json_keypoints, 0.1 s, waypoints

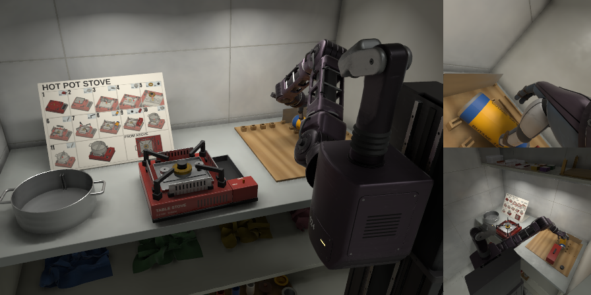R -115 -690 91, -33 -17 -93, -83 -40 37, 64, tips 12 1 105, 20 78 105, 6 78 105, -9 34 55, -18 32 50. Base. Camera 407 556 643, -13 -87 -47, -99 14 1
{"arm": {"points": [-74.7, -669.5, 202.0, -79.3, -672.8, 74.9, -149.8, -707.0, 106.4], "thumb": [12.1, 0.7, 104.8], "index": [20.0, 77.8, 105.4], "middle": [5.7, 77.8, 105.0], "ring": [-8.6, 33.9, 55.3], "little": [-18.2, 32.4, 50.1]}, "base": [0.0, 0.0, 0.000]}

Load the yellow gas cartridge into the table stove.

{"arm": {"points": [-56.6, -662.3, 185.0, -74.4, -670.9, 59.2, -142.1, -703.2, 99.9], "thumb": [12.2, 0.8, 104.9], "index": [20.0, 76.9, 105.4], "middle": [5.7, 77.9, 105.0], "ring": [-8.7, 34.0, 54.9], "little": [-18.0, 32.4, 50.1]}, "base": [0.1, -0.1, 0.001]}
